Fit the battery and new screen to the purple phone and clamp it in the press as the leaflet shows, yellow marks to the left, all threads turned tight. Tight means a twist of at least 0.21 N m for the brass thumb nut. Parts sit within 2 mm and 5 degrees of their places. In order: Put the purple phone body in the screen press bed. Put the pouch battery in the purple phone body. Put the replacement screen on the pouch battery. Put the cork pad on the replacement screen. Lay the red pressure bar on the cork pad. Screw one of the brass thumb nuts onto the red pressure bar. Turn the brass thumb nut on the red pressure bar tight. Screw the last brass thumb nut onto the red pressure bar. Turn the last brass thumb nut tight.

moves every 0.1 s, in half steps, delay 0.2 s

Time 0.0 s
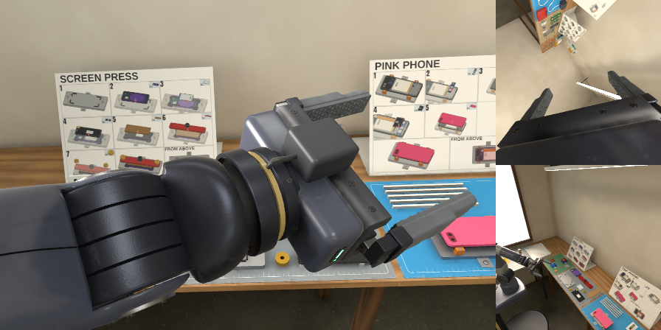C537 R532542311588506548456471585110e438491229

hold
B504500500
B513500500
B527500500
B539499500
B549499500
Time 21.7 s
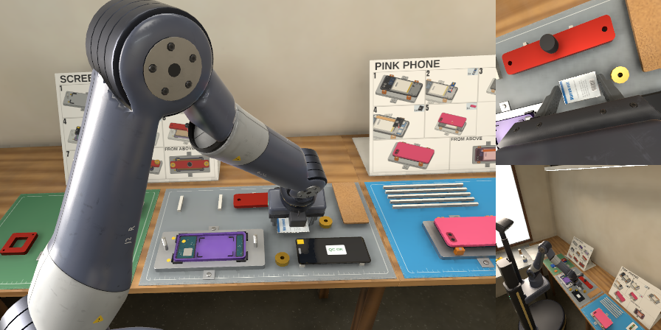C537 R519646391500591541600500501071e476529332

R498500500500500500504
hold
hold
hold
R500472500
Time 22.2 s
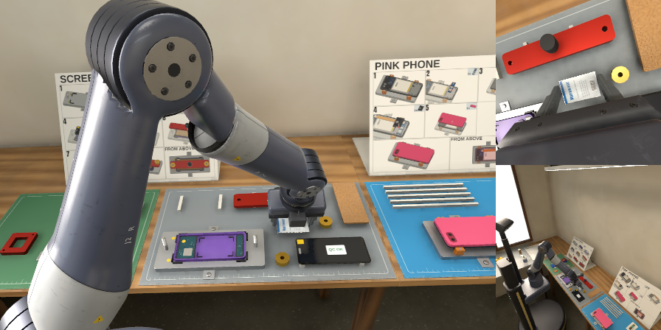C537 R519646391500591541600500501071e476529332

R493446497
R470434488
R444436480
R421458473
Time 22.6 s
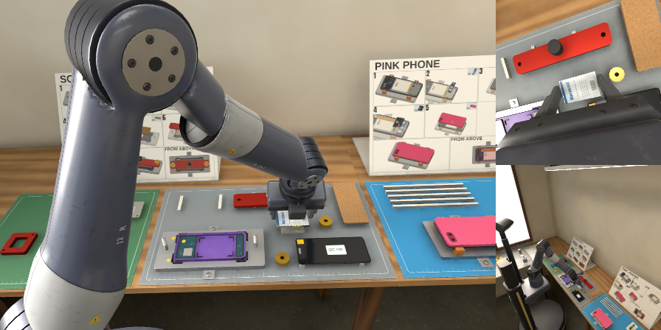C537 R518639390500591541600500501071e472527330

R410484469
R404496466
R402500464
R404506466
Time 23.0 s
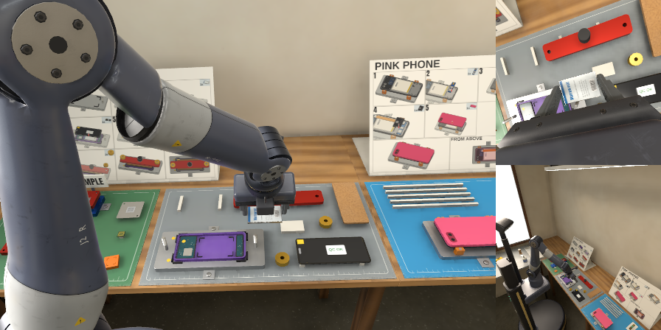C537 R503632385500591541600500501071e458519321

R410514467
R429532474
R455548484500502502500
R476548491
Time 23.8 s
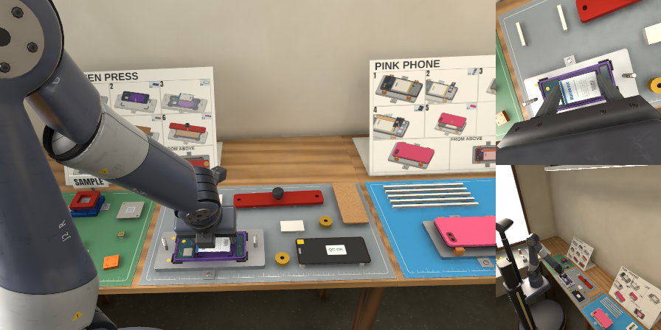C537 R476643376500591541600500500071e449517317

hold
hold
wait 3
R504500499
R506502499500498500500
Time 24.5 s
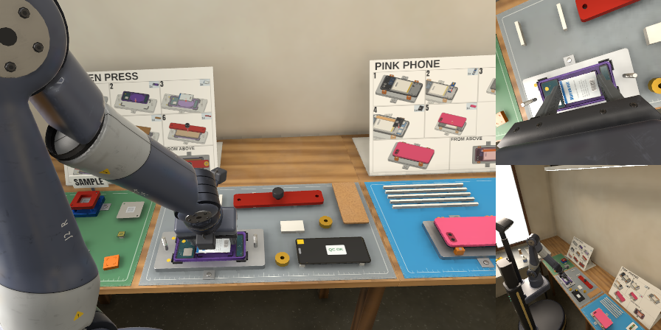C537 R476643376500591541600500500071e449517317

R504506501
R500508500
R500504500
hold
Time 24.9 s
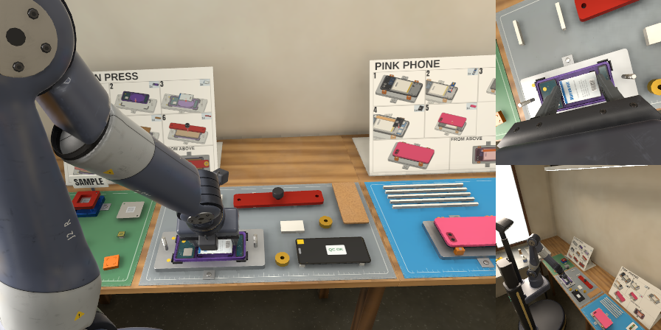C537 R477644376500591541600500501071e450518318

R500500500
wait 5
R500500500500500500510
R500500500500500500506
hold
hold
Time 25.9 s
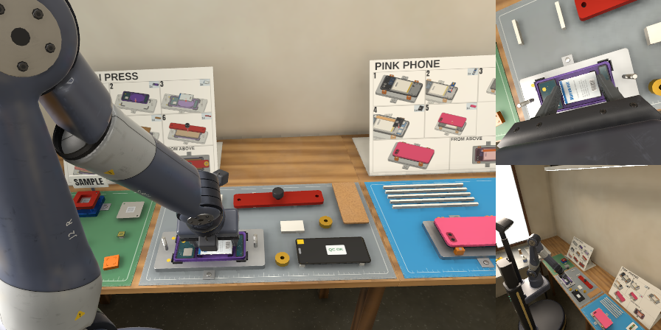C537 R477645376500591541600500501072e451518319

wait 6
R502480500500506500500
R506460499500514500503
R516452500500524498500
R526456500500532500500
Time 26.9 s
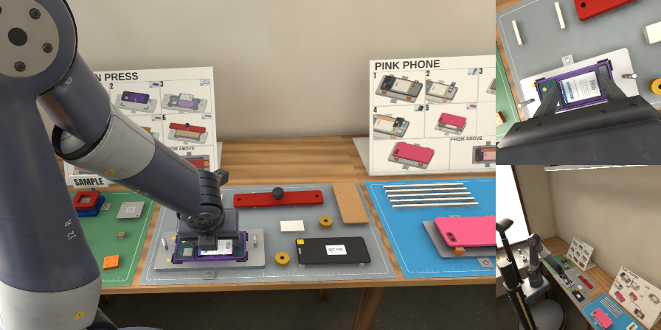C537 R477643376500591541600500499077e450517317

R538466498500536500500
R548474497500536500500
R554486498500536500500
R556496496500536500500
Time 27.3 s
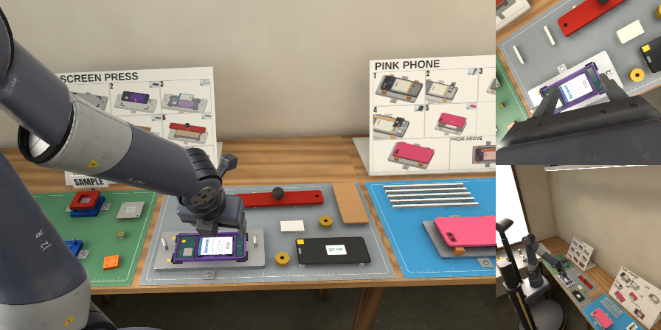C537 R482634375509591540597500477080e443516309

R558500497500536498500
R556500496500536498500
R556500496500536500500
R556498496500536500500
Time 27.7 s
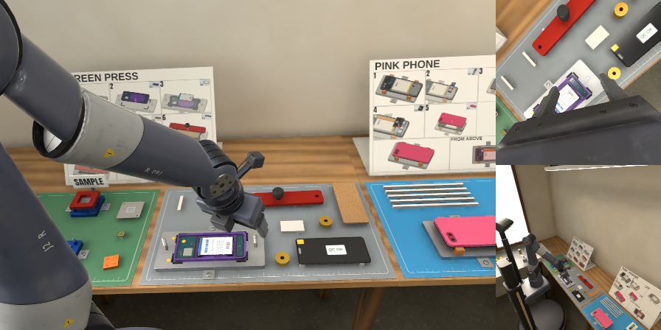C537 R495632374520591536588500452080e445516311

R556500496500538498500
R556500494500538498500
R556500494500536500500
R556498494500536500500
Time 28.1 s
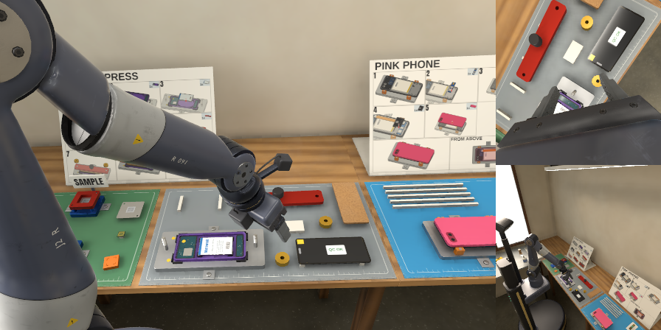C537 R505632374528591531574500433080e449517315

R556500494500536498500
R556500494500538498500
R554504496500536500500
R554512494500536500500
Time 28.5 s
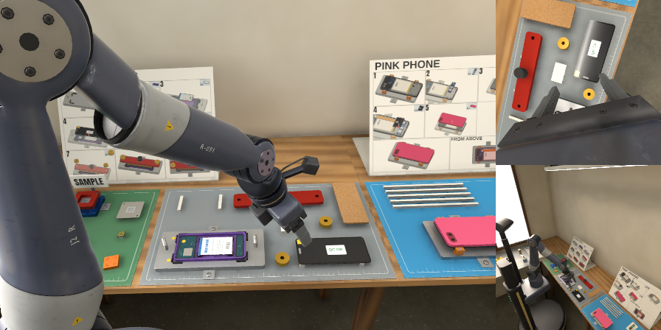C537 R519632372536591521550500413080e455518319

R547522493500536498500
R542528496500536498500
R534530497500532500500
R524530496500528500500
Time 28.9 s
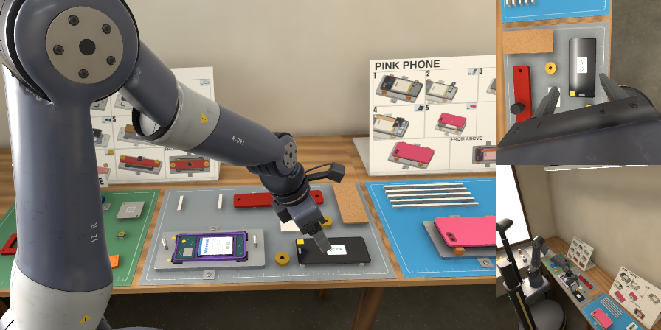C537 R529634371540591512528500404080e462522325

R514524496500522498500
R508516499500514498500
R504508499
hold
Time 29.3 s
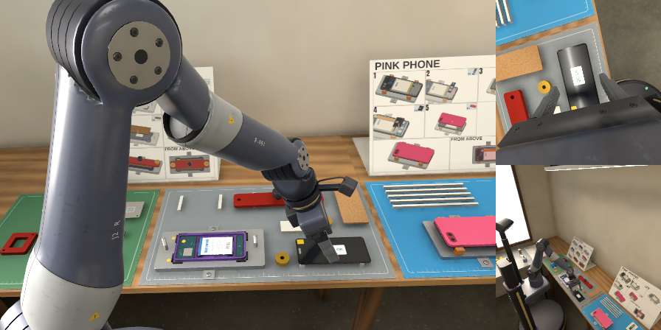C537 R536641370541591502505500400080e469526331

hold
hold
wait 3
R508508501500502500500
R516518502
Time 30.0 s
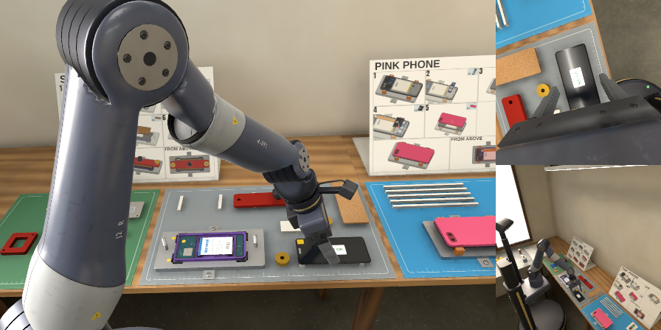C537 R537642370542591500501500400080e470527332

R516520502
R512516500
R506508499
hold
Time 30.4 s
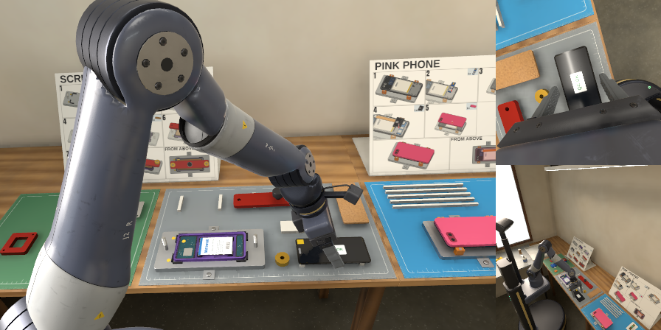C537 R540646371542591500500500400080e473529334

hold
R498500500500500500495
hold
R500500500500500500495
R500500498500500500495
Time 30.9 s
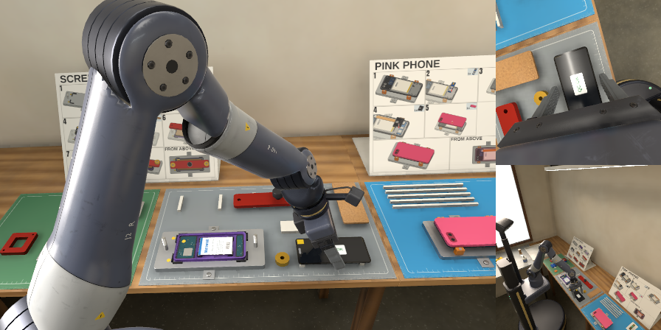C537 R540647371542591500500500400079e474529334

hold
R500498500500500500495
R500498500
R498498500500500500495
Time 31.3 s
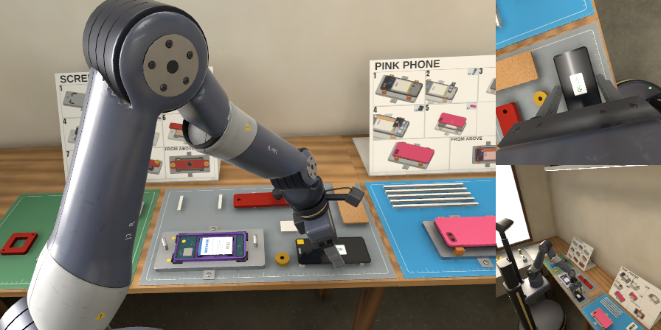C537 R540647370542591500500500400067e474529334

hold
R500500500500500500495
R500500498500500500504
hold
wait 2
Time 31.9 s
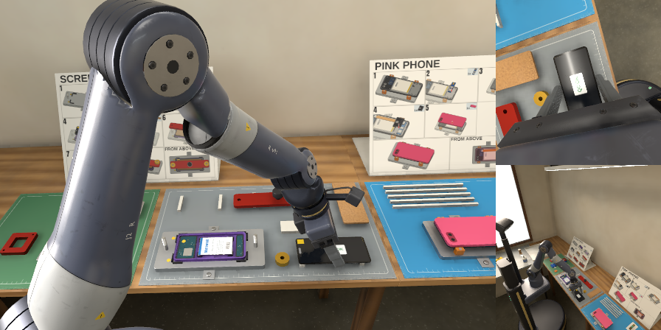C537 R540647370542591500500500400067e474529334

R500472500
R496444501
R476428502
R452430501
R424450503
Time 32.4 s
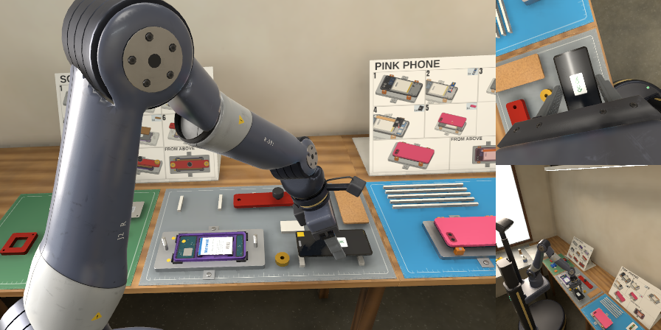C537 R539639371542591500500500400067e471527332

R406478504
R402494504
R402498504
R398500505
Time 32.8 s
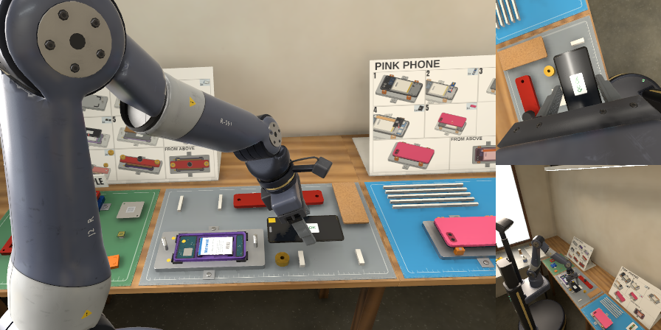C537 R525631371542591500500500400067e458521325

R400500505
R399500503
R400502505
R400510505500500500500
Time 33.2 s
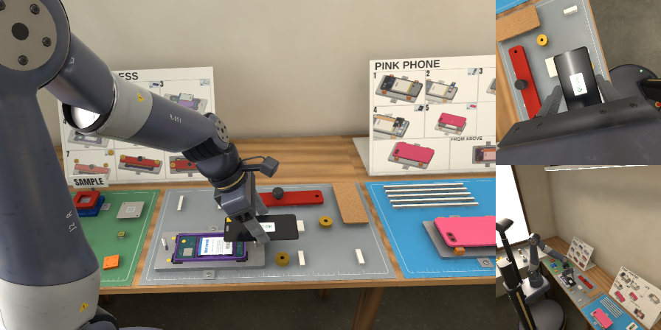C537 R500630372542591500500500400067e448518321

R406520506
R430538504
R456554502
R480552501
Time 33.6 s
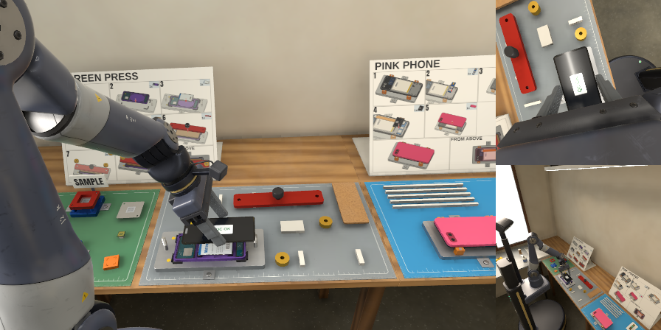C537 R479633373543590500500500400067e442517319

R494536499
R500518500
R500506500
hold
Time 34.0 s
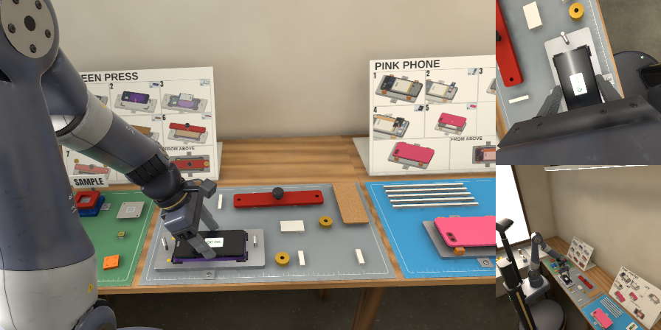C537 R475643374542591500500500400067e442519328

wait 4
R502498500
hold
hold
hold
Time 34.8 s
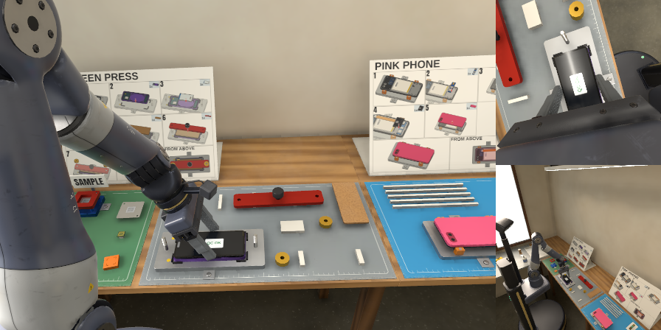C537 R476643374542591500500500400067e442519329

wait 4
R500502500
R500504500
R500504498
hold
hold
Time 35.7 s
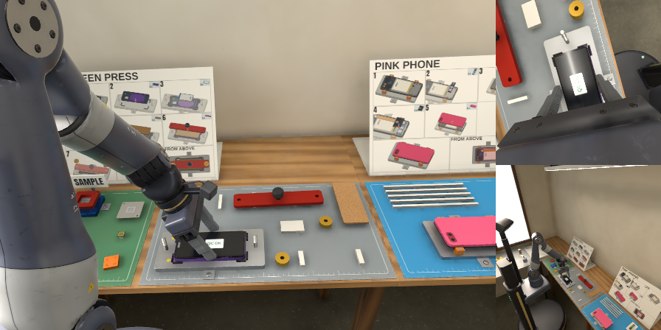C537 R476644374542591500500500400067e443519329

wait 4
R500502500500500500510
R500502500500500500508
hold
R502500500
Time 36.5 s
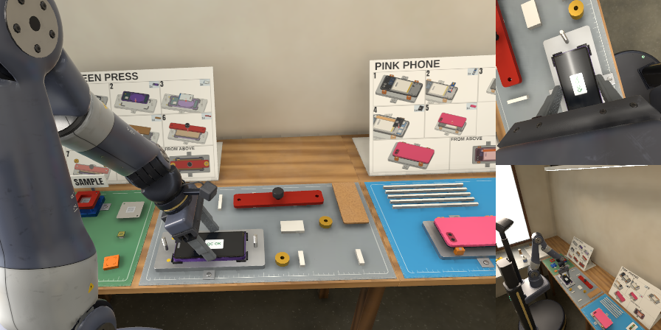C537 R475644374542591500500500400068e442519329

hold
hold
hold
hold
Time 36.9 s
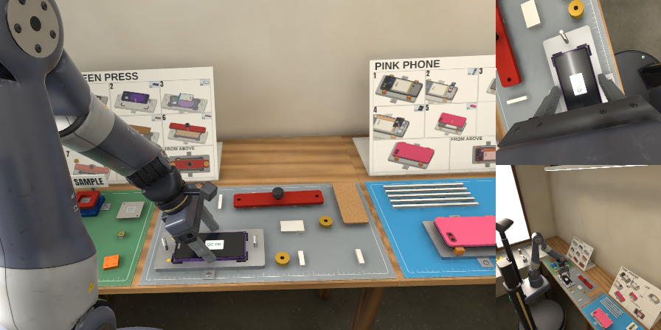C537 R476644374542591500500500400075e443519329

R502476502500494502500
R509454505500486502495
R525446508501478504500
R545454516499470506500
R560470521499464506500
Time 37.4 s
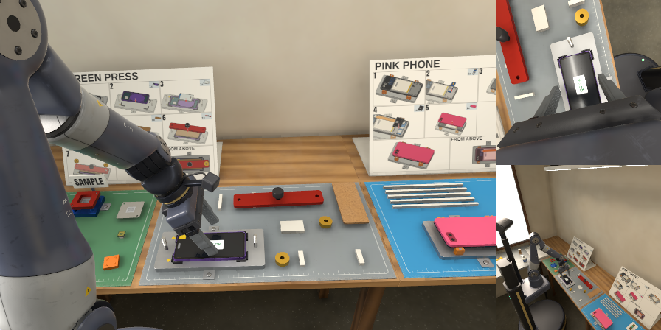C537 R477638374541591503507500400070e442518324

R568488524497464507500
R572498524497464507500
R573500526499462504500
R570500524498462502500
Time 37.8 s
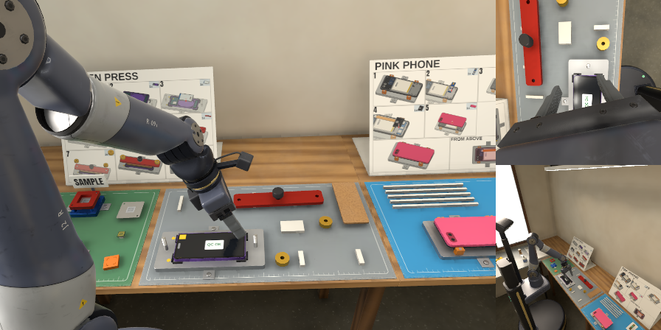C537 R488632378535593511529500404070e444517318

R574500523498462502500
R574500523498462502500
R572500524500464500500
R572500524500464500500
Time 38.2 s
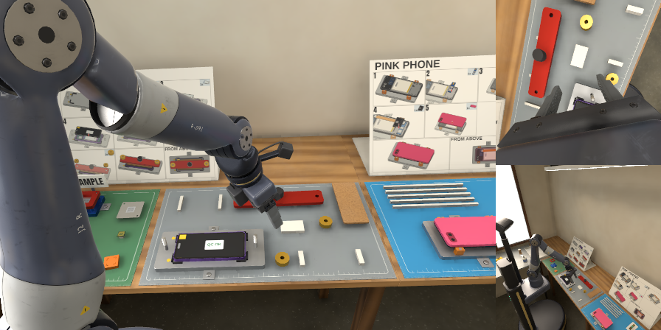C537 R507632384527594519557500418070e452519323

R572498524500462498500
R572498524502462498500
R572500524504464497500
R572500524504464497500
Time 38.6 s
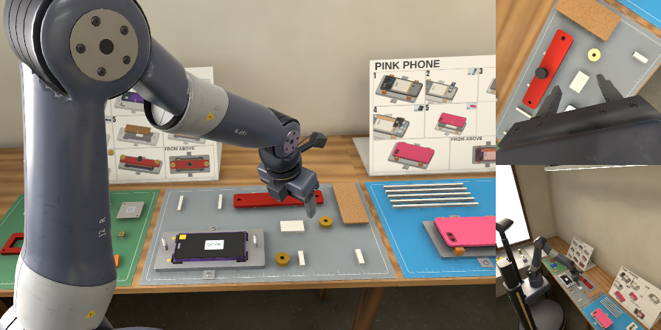C537 R523632389521594526578500437070e463523328

R572500524504462497500
R573498526506462497500
R571500526508464497500
R567508527508466497500
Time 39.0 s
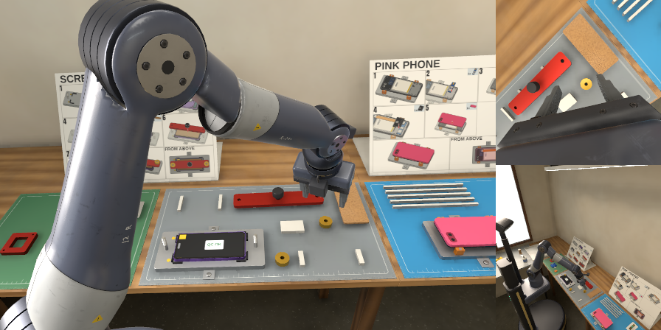C537 R537632394515593532591500458070e474528332

R559520530508466497500
R541532532508468499500
R522538529508472499500
R509534523506478499500
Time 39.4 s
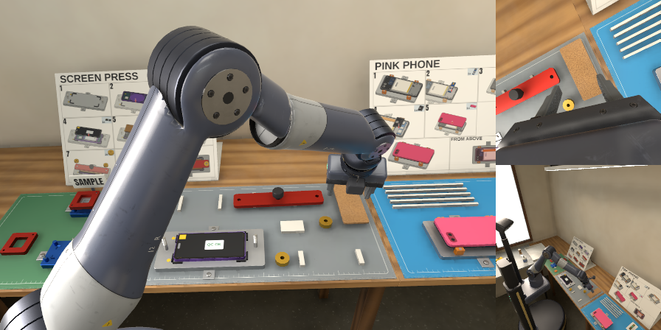C537 R552635401506591541599500486070e487538336

R502524514504486499500
R497512507
hold
hold
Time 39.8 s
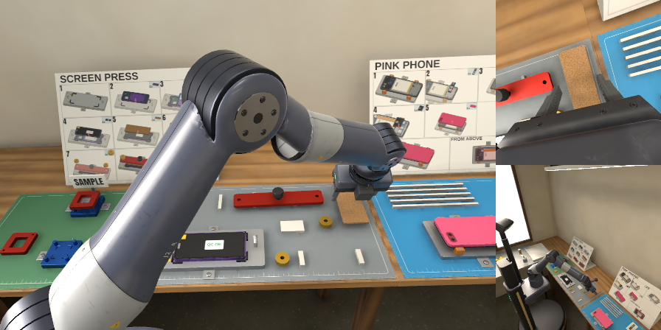C537 R555642405499590544600500500070e494545339

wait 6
R498498500
hold
hold
R498498498
hold
R500500500
R503508506
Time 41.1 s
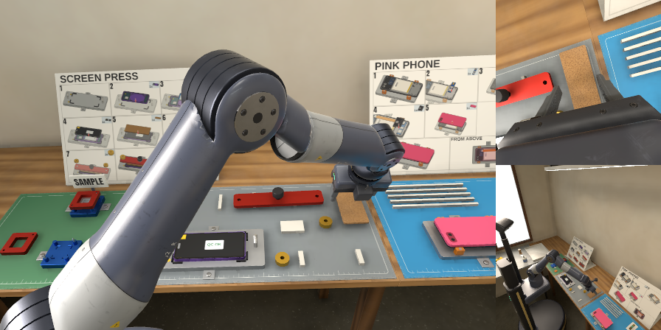C537 R554642405500590545600500500070e494545339

R504516512
R502518514
R501514510
R501508504
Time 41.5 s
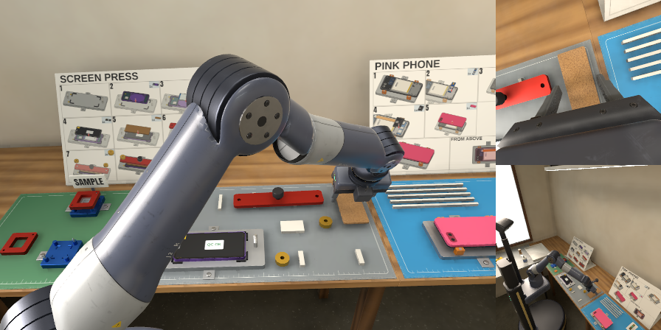C537 R555645407500590544600500500070e495547341

hold
hold
R498498498502498500495
hold
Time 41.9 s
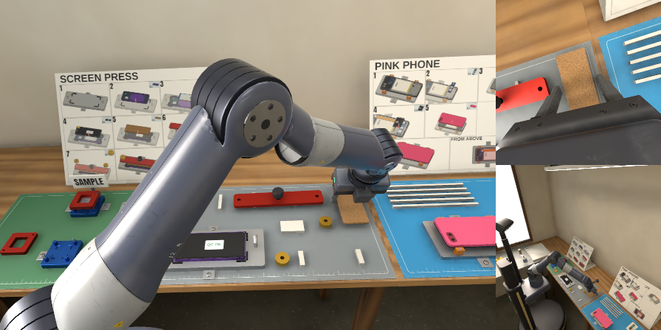C537 R555646408500590544600500500070e496549342

R500498500500500500495
hold
R498500500500500500495
hold
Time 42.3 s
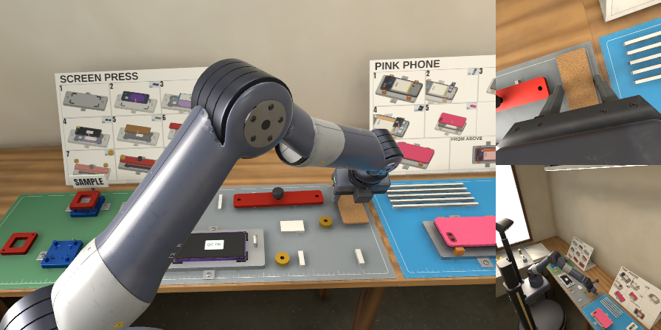C537 R555646408499589545600500501061e496549342

R498498498500500500495
hold
R498500498500500500495
R498500500500500500504
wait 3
R500474498498506500500
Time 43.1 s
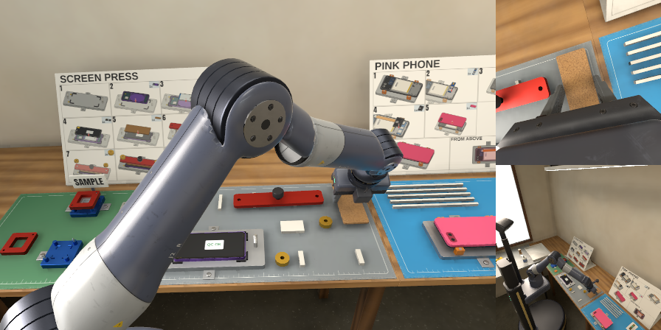C537 R555646408499589545600500501057e496549342

R497448496498512498500
R489430492496522499500
R474432488492532501500
R450450479492534501500
R433472471492536501500
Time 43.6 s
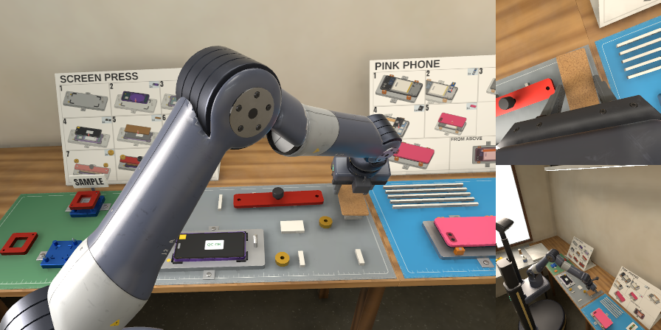C537 R555639408503590544600500494057e491543340

R426488466492536501500
R424496467494536503500
R422498467496536503500
R420498467496536503500
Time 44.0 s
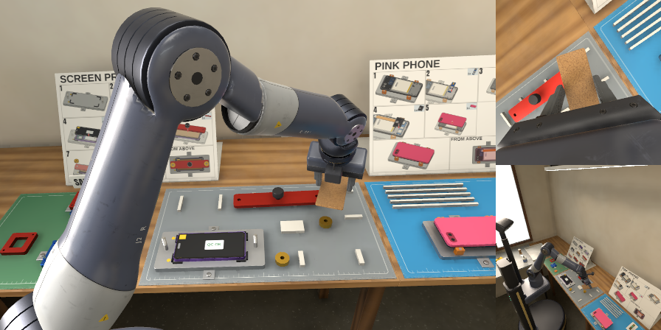C537 R541630402514592536594500465057e478532335

R420500465496536503500
R422500465496536503500
R422498467498536500500
R422498467500538500500
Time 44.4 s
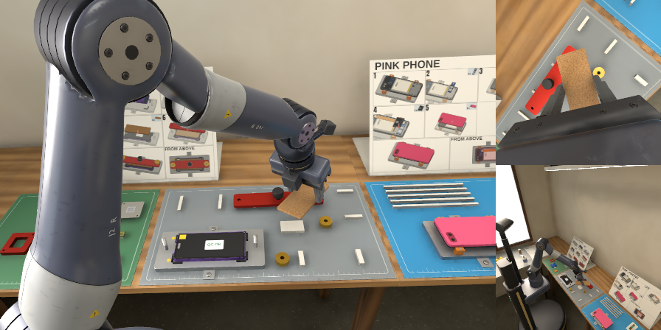C537 R524630395521594529581500441057e465524330

R422500467500538500500
R422500467502536500500
R424500467502536498500
R424498467501538496500
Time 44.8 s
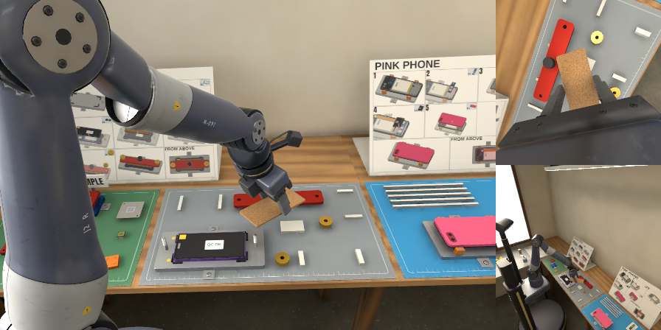C537 R507630388528594521561500421057e454519324

R422498467501538496500
R424502467503536495500
R427512468503538493500
R435524471501536494500
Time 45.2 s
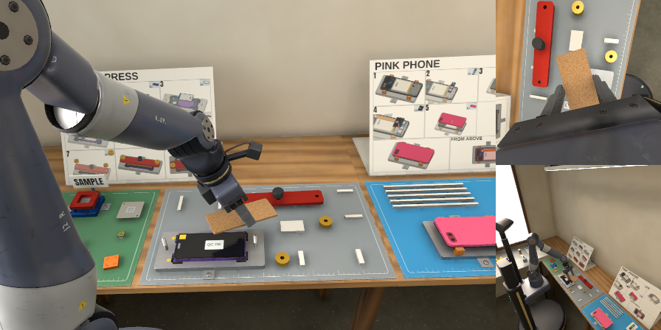C537 R493630382535593515541499409057e444517318

R454540476501534494500
R474548486501530496500
R487544494502522498500
R495532497502514498500
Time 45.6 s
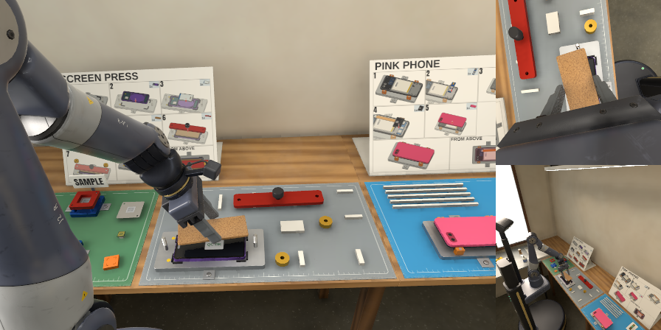C537 R477635374543590505512500401057e441517319

R500514498
R502504498500502500500
hold
hold
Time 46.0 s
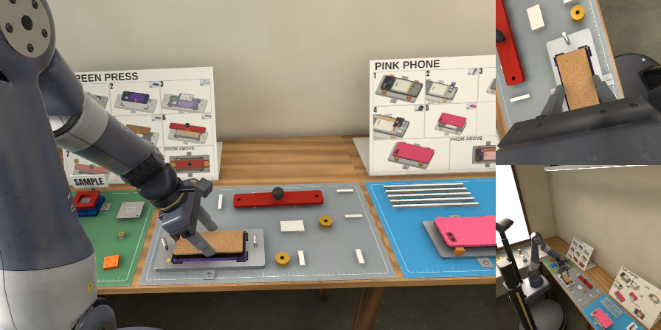C537 R475642374545589501501500400057e441519328

hold
hold
hold
R502500502
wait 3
